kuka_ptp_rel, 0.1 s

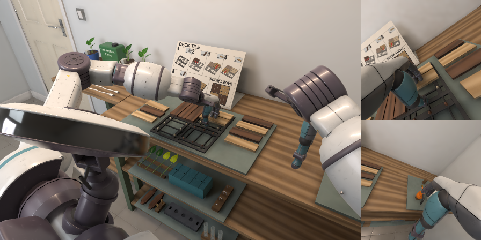R joints 135 61 -65 125 -105 105 -109, 644 -264 277, 0 0 -100, 97 -26 0, 119, tips 21 -14 152, 30 130 154, 6 130 155. L joints 148 50 -117 107 58 -61 78, 840 240 50, 8 2 -100, -98 -16 -8, 50, tips 21 -23 153, 30 -93 155, 6 -93 155. Torso joints 268. Base. Camera 56 -382 753, 56 59 -57, 70 -72 -6

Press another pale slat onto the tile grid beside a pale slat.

R: PTP_REL {A1 0.03, A2 0.04, A3 0.04, A4 0.07, A5 0.04, A6 0.03, A7 0.03}
L: PTP_REL {A1 0.28, A2 0.08, A3 0.25, A4 0.09, A5 0.36, A6 -0.31, A7 -0.28}
L: GRIP(50.0)
